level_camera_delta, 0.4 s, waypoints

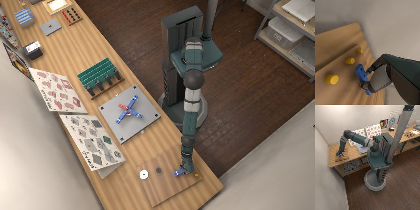R 62 1242 126, -44 87 -22, 45 0 -89, 10, tips 15 29 124, 15 63 126, 7 45 63. Base. Camera 2100, -7 90 42, 100 8 0

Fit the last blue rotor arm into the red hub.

R500487500500500500490t501507498i501492498m500500500 B500500500
